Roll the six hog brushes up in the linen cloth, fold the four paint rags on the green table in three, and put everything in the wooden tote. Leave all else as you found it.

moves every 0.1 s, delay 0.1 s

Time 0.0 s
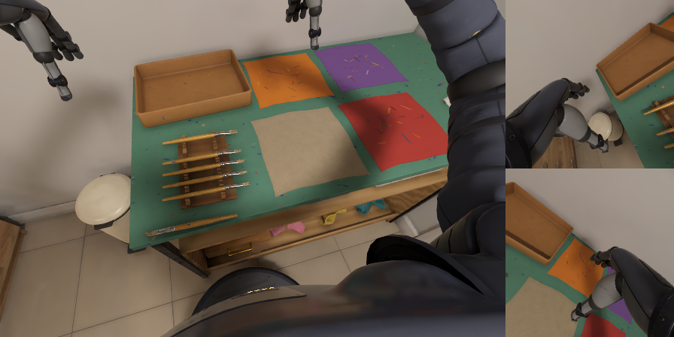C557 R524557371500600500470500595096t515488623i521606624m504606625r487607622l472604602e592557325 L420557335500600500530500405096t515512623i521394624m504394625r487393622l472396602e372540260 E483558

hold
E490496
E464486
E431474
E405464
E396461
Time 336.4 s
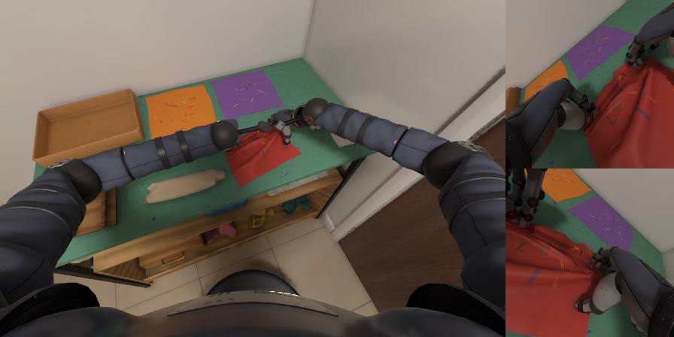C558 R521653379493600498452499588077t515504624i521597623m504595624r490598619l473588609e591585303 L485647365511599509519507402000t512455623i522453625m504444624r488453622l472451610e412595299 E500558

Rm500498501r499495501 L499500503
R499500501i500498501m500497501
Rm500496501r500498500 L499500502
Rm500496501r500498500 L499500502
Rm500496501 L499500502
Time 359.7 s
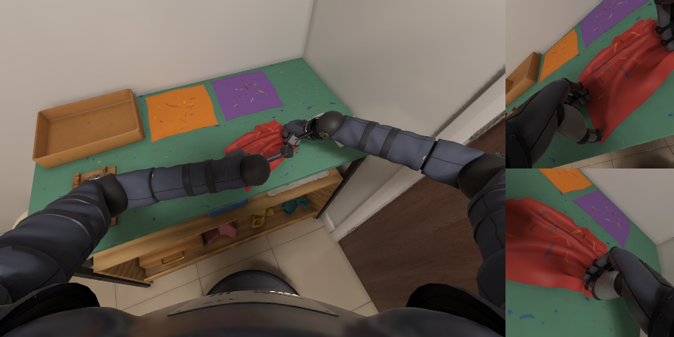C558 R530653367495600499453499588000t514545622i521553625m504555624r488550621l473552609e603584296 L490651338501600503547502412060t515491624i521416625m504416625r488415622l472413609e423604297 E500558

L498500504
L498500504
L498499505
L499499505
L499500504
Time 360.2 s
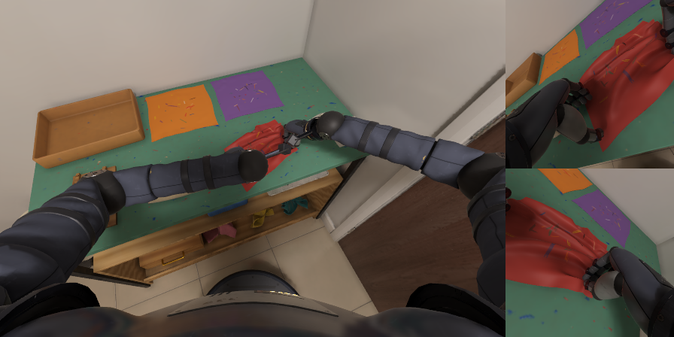C558 R530653367495600499453499588000t514545622i521553625m504555624r488550621l473552609e603584296 L489650341501600503547502412060t515491624i521416625m504416625r488415622l472413609e422602298 E500558

L499501502
L499501501
L500501500
hold
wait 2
L500501500
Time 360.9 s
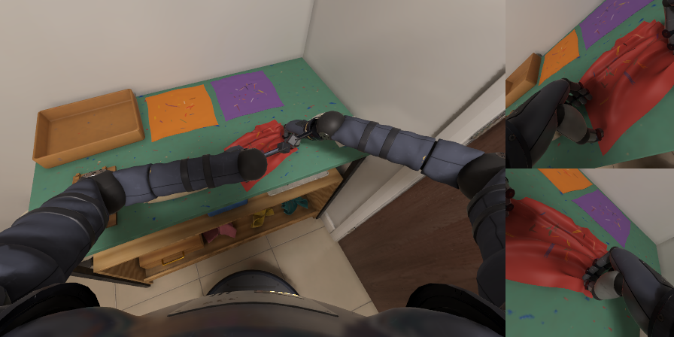C558 R530653367495600499453499588000t514545622i521553625m504555624r488550621l473552609e603584296 L489651342501600503547502412060t515491624i521416625m504416625r488415622l472413609e422602298 E500558

L500502500
L500503500
L500503500
L500503500
L500503500
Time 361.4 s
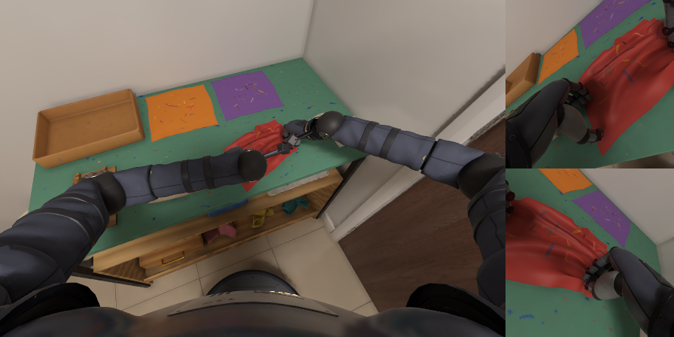C558 R530653367495600499453499588000t514545622i521553625m504555624r488550621l473552609e603584296 L489652342501600503547502412060t515491624i521416625m504416625r488415622l472413609e422603297 E500558

L500503500
L500502500
L500501500
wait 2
L501501499t500495500i500506500m500505500r500505500l500505500
L501501498
L501501498r500505500
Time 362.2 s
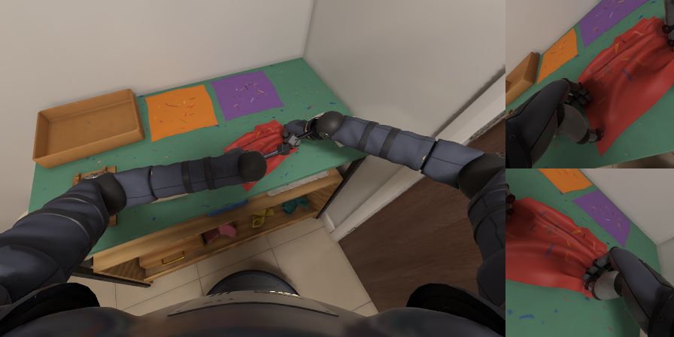C558 R530653367495600499453499588000t514545622i521553625m504555624r488550621l473552609e603584296 L489653342501600502547502412060t515491624i521416625m504416625r488415622l472413609e422603297 E500558

L501501498t500495500i500505500m500505500r500505500l500504500
L501501498i500505500m500505500r500505500l500504500
L501501498t500496500m500505500r500505500l500504500
L501501498t500496500i500504500m500505500r500506500l500504500
L501501497t501495500i500504500m500505500r500505500l500504500
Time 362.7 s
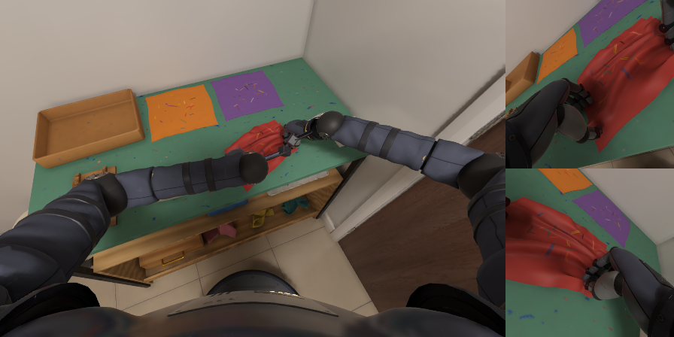C558 R530653367495600499453499588000t514545622i521553625m504555624r488550621l473552609e603584296 L490653341501600502547502412045t514485624i521425625m504424625r488424622l472422609e422603297 E500558

Li500504500m500505500r500506500l500504500
L501501498t500496500i500504500m500505500r500506500l500505500
L501502498t500495500i500504500m500505500r500506500l500505500
L501502497i500504500m500505500r500506500l500505500
L501501497t501495500i500504500m500505500r500506500l500505500
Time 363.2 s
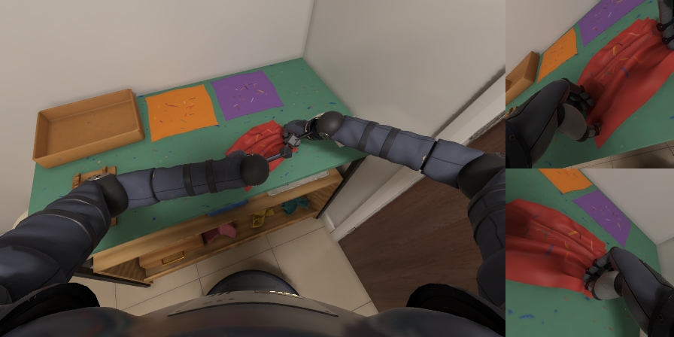C558 R530653367495600499453499588000t514545622i521553625m504555624r488550621l473552609e603584296 L490653339501600503547502412035t514481624i521431625m504430625r488433622l472428609e423604297 E500558

L501502497t500495500i500504500m500505500r500506500l500505500
L501502497t500495500i500504500m500506500r500506500l500505500
L501502497t500495500i500504500r500506500l500506500
L502502497t500494500i500504500m500506499r500506500l500506500
L502502497t500494500i500504500m500501499r500506500l500506500
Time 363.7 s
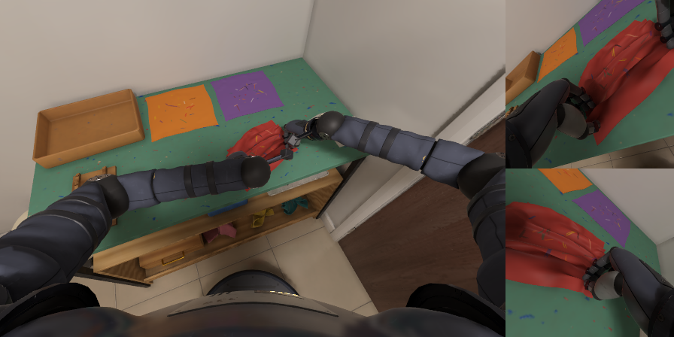C558 R530653367495600499453499588000t514545622i521553625m504555624r488550621l473552609e603584296 L491653338501600503547502412024t515475625i521437625m504435626r488442622l472436609e423604296 E500558

L502502496t500494500i500504500r500506499l501506500
Lt500494500i500504500r500506499l501506500
L501502498t500494500i500504500r500505500l500506500
L501502498t500494500i500505500l500506500
Lt500493500i500505500l500506500
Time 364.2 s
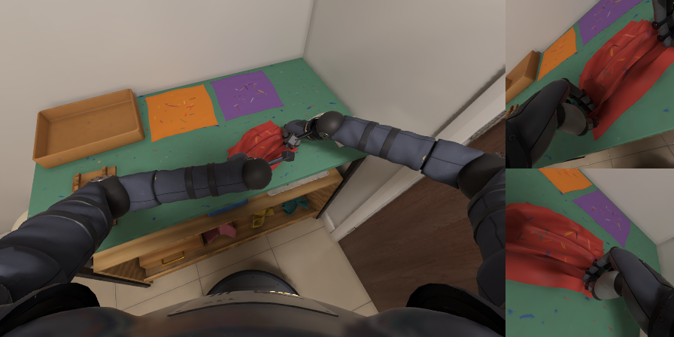C558 R530653367495600499453499588000t514545622i521553625m504555625r488550621l473552609e603584296 L491653337501600503547502412014t515469625i521442625m504436625r488450621l473445610e424605296 E500558

Lt501493499i500505500
L499502500t501492499i500506499
Lt501495499i500506499
Li500504499r500496500l500498500
Lt502483494i499508497m500504499l500495500
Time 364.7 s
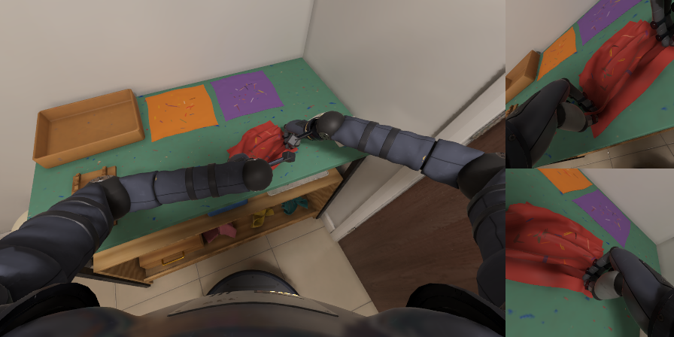C558 R530653367495600499453499588000t514545622i521553625m504555624r488550621l473552609e603584296 L492653336501600503547502412007t514464625i521448626m504436625r488453622l472451610e424605296 E500558

Lt503471488i498514494m500507498
Lt505463482i498517492m500509497l500497500
hold
Li499518491m500504498r500501500l500501500
Lt506468484
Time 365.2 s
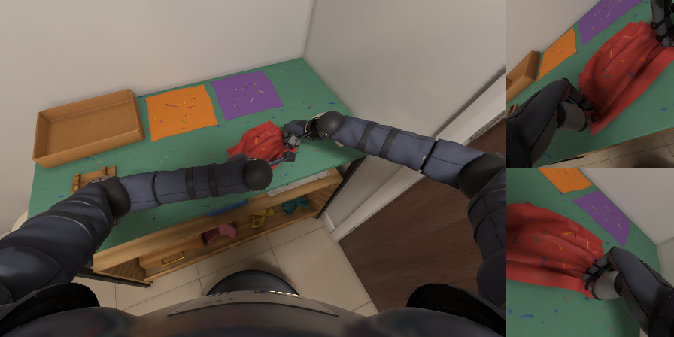C558 R530653367495600499453499588000t514545622i521553625m504555624r488550621l473552609e603584296 L492653337501600503547502412000t513459624i521448626m504442623r488449622l472447609e424605296 E500558

R500500500 L499502500
R500497500 L499499500i497520491
R499494500 L498495501e499495504
R498491500501500501500 L498492502
R498489500502500502500 L499489503501501500500
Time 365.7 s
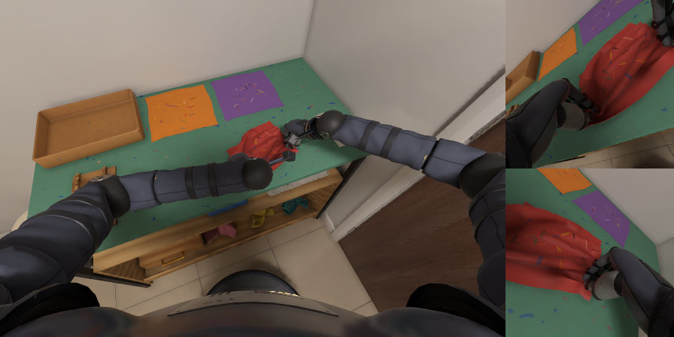C558 R530652367495600499453499588000t514545622i521553625m504555624r488550621l473552609e603583296 L492652337501600503547502412000t511455623i522448626m504442623r488450622l472448609e424604297 E500558

R499488499502500502500 L499488504502502500500m501505498
R499489499502500502500t501494503i500501501m500501501l500499500 L499489505503503500500
R499489500503500502500t501498503i500497501m500497501r500497500l500497500 L498490505504503500500
R499490500503500502500t501499502i500496500 L497490505504503501500
R499490500503500502500t501500500i500498499m500499500r500501500l500502500 L497489505504503501500
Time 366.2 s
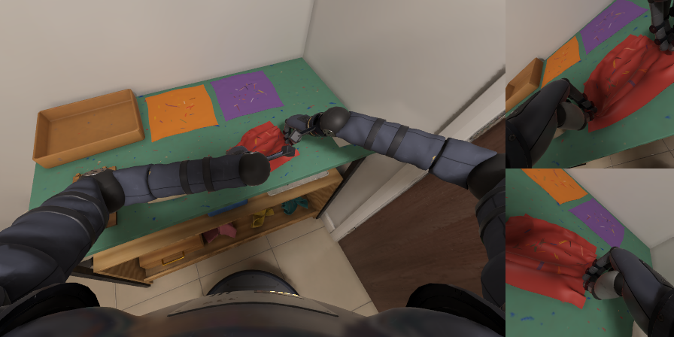C558 R529646367492600503453494588000t514541624i521554626m504555625r488550622l472551609e606582294 L491646339501600507543506410000t510455623i521448626m504441623r488450622l472448609e422602298 E500558

R500490500503500502500t501507498i500495498m500499499 L498489505504503501500
R500492499502500502500t501506498 L499492504503502501500
R500496500501500501500t501507498m500498500 L499497502
Rt501505499m500499500
R500500500 L500500500
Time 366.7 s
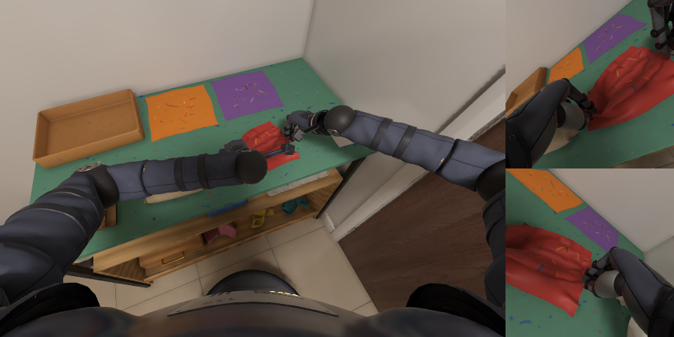C558 R529641367489599507453488588000t515543624i521552626m504552625r488551621l472553609e608582293 L490641342500599512539512409000t510455623i521448626m504441623r488450622l472448609e420599299 E500558

R499500499499500500500t501499500i500501500m500504501r499505501l499505501
R499501499498500499500t500483501i501516501m500513501r499519502l499514503
R499502500t500469500i500528500m500524501r500530501l499527501
R499503501498500499500t501473500i499529500m500527500r500529499l500527499
R499504500498500499500t500479499i499518499m500519499r501518498l501518498
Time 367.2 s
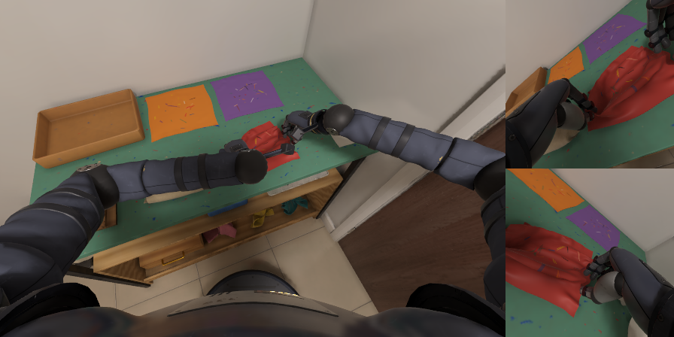C558 R529642367490599505453491588032t515523626i522571627m504569626r487573623l471572612e607581293 L490641342499599512540512409000t510455623i521448626m504441623r488450622l472448609e420599299 E500558

R499504500498500499500i499509499m500512499r500508499l502511498
R499504500497500499500l501505499
R499504500497500498500r500501500
R499506500498500498500
R499507501498500499500
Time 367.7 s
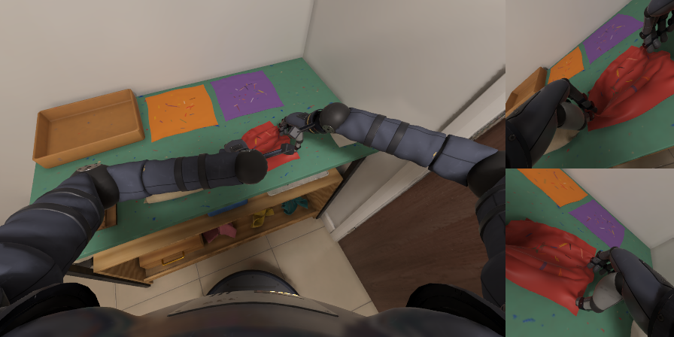C558 R528644367492600500453496588061t515509625i521585626m504585625r487585622l472587609e605581295 L490641342499599512540512409000t510455623i521448626m504441623r488450622l472448609e420599299 E500558

R499507500
R499506500498500499500
R499506500
R499506500
R500507500
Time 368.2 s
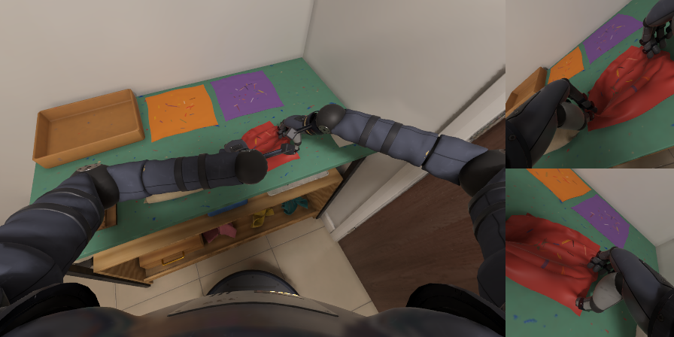C558 R528648367494600497453500588062t515509625i521585625m504585625r487586622l472588609e603582296 L490641342499599512540512409000t510455623i521448626m504441623r488450622l472448609e420599299 E500558

R501506500
R501505499
R500505499
R499504500
R500503500
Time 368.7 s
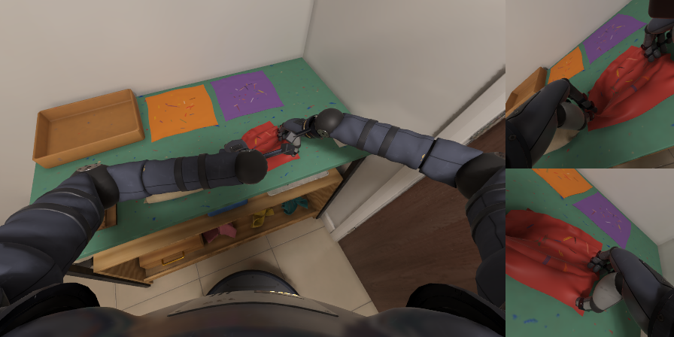C558 R528651367494600497453500588062t515509625i521585625m504585625r487586622l472588609e602584296 L490641342499599512540512409000t510455623i521448626m504441623r488450622l472448609e420599299 E500558

R500503500
R500503500
R500503500
R500502500
R500502500
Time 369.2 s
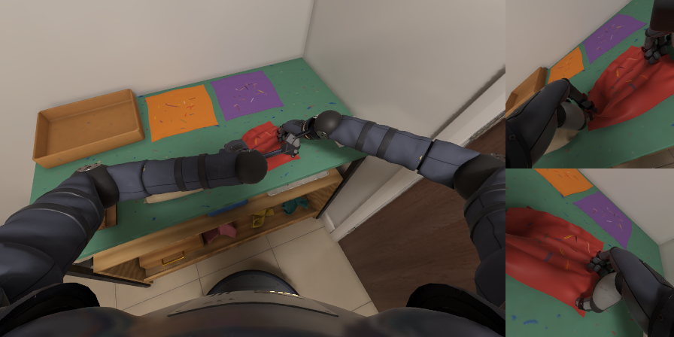C558 R528653367494600497453499588062t515508625i521585625m504585625r487586622l472588609e602585296 L490641342499599512540512409000t510455623i521448626m504441623r488450622l472448609e420599300 E500558

hold
hold
R501502498501500500500t500505500i500495500m500495500r500495500l500495500
R501502497501500501500
R502502497r500495500l500495500
R502502497t501504500i500495500m500495500r500495500l500495500
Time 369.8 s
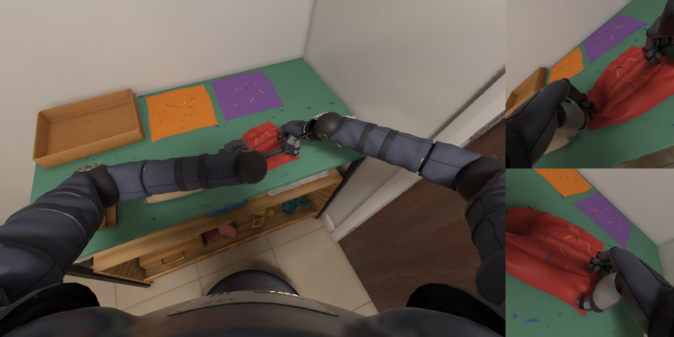C558 R528653367493600499453498588057t514510625i521582625m504582625r487582622l472583609e602585295 L490641342499599512540512409000t510455623i521448626m504441623r488450622l472448609e420599300 E500558

R501502497t500504500i500495500m500495500r500495500l500495500
R501502497t500504500i500495500r500495500l500495500
R502502497t500504500i500495500m500495500r500495500l500495500
R502502497t500505500i500495500m500495500r500495500l500495500
R501502497t500504500i500495500r500495500l500495500
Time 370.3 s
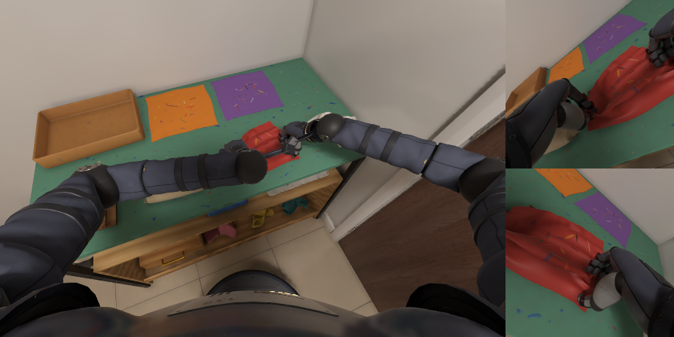C558 R529653365493600498453498588045t515515624i521575626m504576625r487575622l472576609e603585294 L490641342499599512540512409000t510455623i521448626m504441623r488450622l472448609e420599300 E500558

R501502497t500505500i500495500m500495500r500495500l500495500
R502502497t501505500i500494500m500495500r500495500l500495500
R502502497t501505500i500494500m500495500r500495500l500495500
R502502497t500505500i500494500m500495500r500495500l500495500
R502502497t500505500i500494500m500495500r500494500l500495500
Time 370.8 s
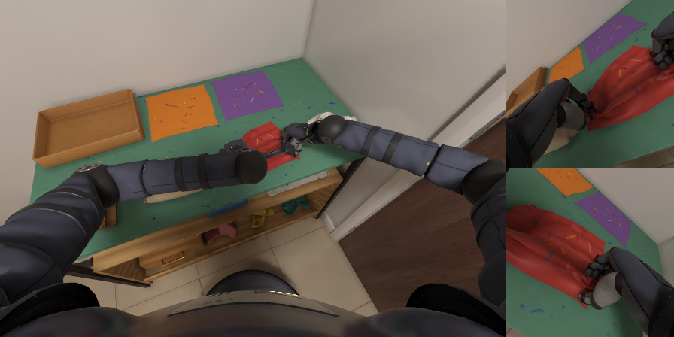C558 R530653364493600499453498588032t515521624i521566626m504569625r487567622l472568609e604585293 L490641342499599512540512409000t510455623i521448626m504441623r488450622l472448609e420599300 E500558

R502502497t500505500i500494500m500495500r500494500l500495500
R502502497t500506500i500494500m500494500r500494500l500495500
R502502497t500506500i500494500m500494500r500494500l500495500
R502502497t500506500i500494500m500494500r500494500l500494500
R502502497t500507499i500493499m500493499r500494500l501494500
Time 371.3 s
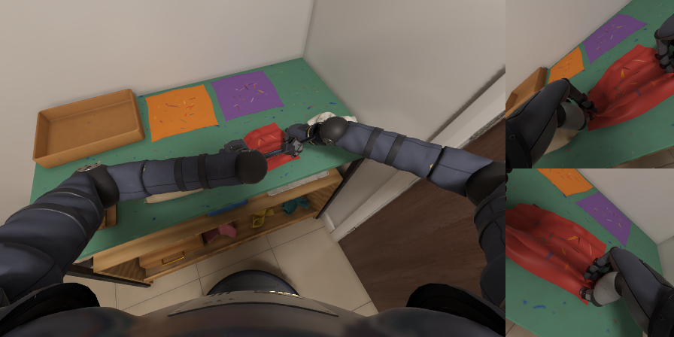C558 R530653363493600499453497588017t515528625i521557626m504564626r487558622l472560609e606585292 L490641342500599512540512409000t510455623i521448626m504441623r488450622l472448609e420599300 E500558

R502503496t500507499i500493499m500498499r500494500l501494500
Rt500506500i500494499r500494500l500494500
R501502498t500505500i500494499r500494499l500495500
Rt500506500i500498499l500495500
Rt500508499i500499499
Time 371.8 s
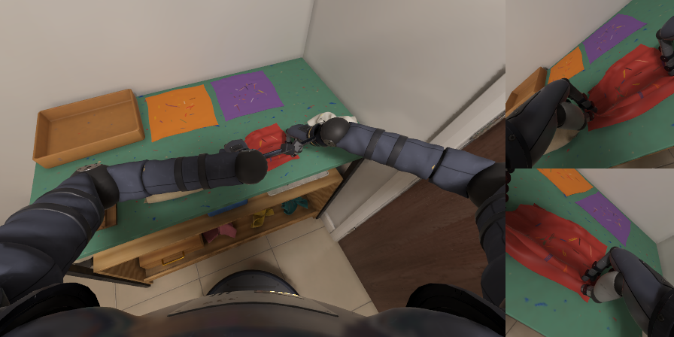C558 R531653362492600499453497588008t514534625i521552626m504561625r487549622l472551610e606585292 L490641342499599512540512409000t510455623i521448626m504441623r488450622l472448609e420599300 E500558

Rt501508499
Rt501510497i500494498m500498500r500501500l500502500
Rt503522492i499487495m500495498l500502500
Rt504533485i498480491m500491496l500501500
Rt505535483i497479490
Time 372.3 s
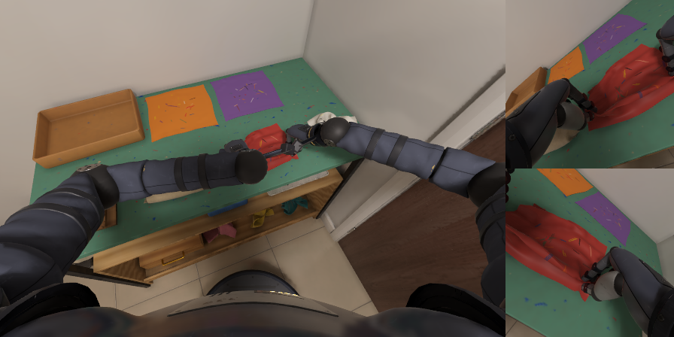C558 R531652362492600499453497588004t514536625i522551626m504559625r487548621l472550609e606585292 L490641342499599512540512409000t510455623i521448626m504441623r488450622l472448609e420599300 E500558

hold
hold
Rr500500501
hold
hold
R501498499501500500500 L499499502
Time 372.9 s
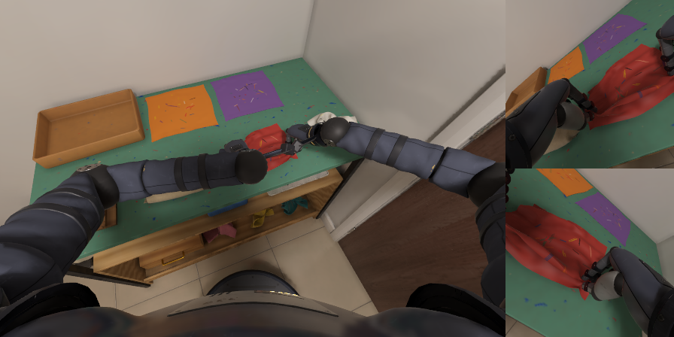C558 R531652362492600499453497588001t514539624i522552626m504558624r487548622l472550609e606585292 L490641342499599512540512409000t510455623i521448626m504441623r488450622l472448609e420599300 E500558

R501492500 L498498504
R500486503502500501500 L497496506499501499500
R499481505503500501500 L497494508
R498479505504500501500e504491502 L496493509
R498479506504500501500 L496492509
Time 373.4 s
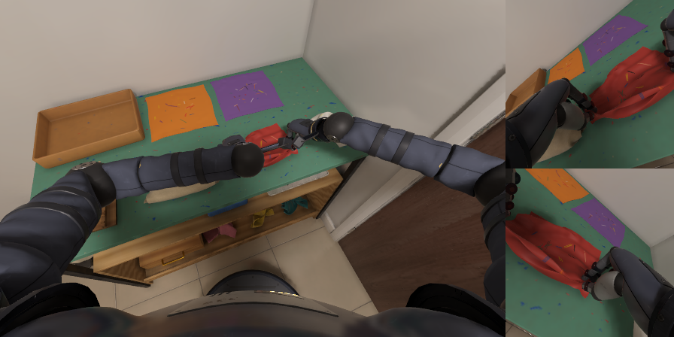C558 R531646364491600503453493588000t514539624i522552626m504557624r487548622l472550609e608583291 L489639345500599511539510408000t510455623i521448626m504441623r488450622l472448609e419598300 E500558

R498480507503500502500 L496492510
R497481508502500502500 L495491511
R496481509502500501500 L495489512501500500500
R495481511503500501500 L495488512
R495483512 L494487512502500501500
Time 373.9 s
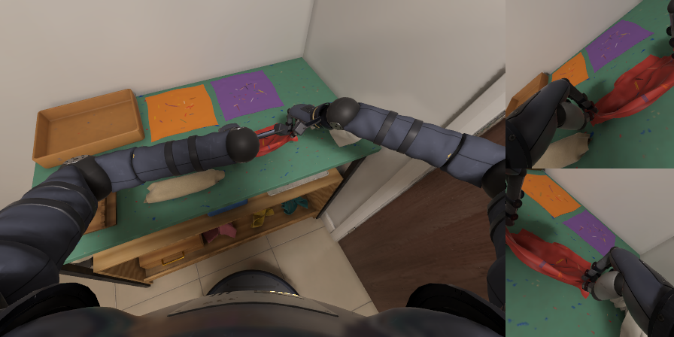C558 R529636368489599508453488588000t514539624i522552626m504557624r487548622l472550609e608579293 L486635350500599512539511408000t510455623i521448626m504441623r488450622l472448609e417595302 E500558

R495484512502500501500 L494485512503500501500
R494484513503500501500 L495485513503500501500e497488506
R494485514 L495485513503500501500
R494485515502500501500 L495485513503500501500
R494486515502500501500 L494486514502500501500
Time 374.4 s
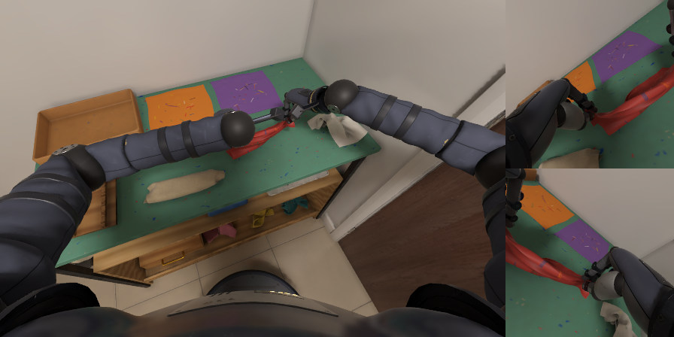C558 R526626376487598512454483587000t514539624i522552626m504557624r487548622l472550609e605577297 L483626358498599517538516409000t510455623i521448626m504441623r488450622l472448609e416590304 E500558

R494487514502500501500 L494486514502500501500
R494486515502500501500 L494486514502500501500
R493486515502500500500 L493486515502500501500
R493486515502501500500 L493487516502500501500
R493487516502500501500 L493488515502500500500
